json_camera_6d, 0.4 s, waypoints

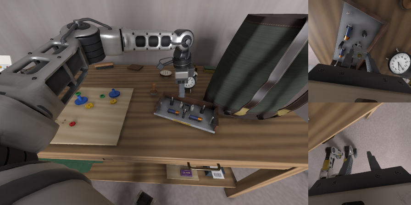R 390 144 179, 0 76 65, 95 20 -23, 44. L 126 -49 495, 16 77 62, 21 -64 74, 37. Base. Head 27 41. Camera 1172, 0 -76 -66
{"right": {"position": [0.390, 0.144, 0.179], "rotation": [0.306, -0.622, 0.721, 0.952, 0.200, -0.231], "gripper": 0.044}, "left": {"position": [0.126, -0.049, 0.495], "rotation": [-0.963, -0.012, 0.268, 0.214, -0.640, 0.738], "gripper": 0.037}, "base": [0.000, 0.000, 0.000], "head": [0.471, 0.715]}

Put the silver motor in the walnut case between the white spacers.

{"right": {"position": [0.390, 0.144, 0.179], "rotation": [0.306, -0.622, 0.721, 0.952, 0.201, -0.231], "gripper": 0.044}, "left": {"position": [0.158, -0.009, 0.511], "rotation": [-0.907, -0.121, 0.403, 0.390, -0.604, 0.695], "gripper": 0.031}, "base": [0.000, 0.000, 0.000], "head": [0.469, 0.715]}
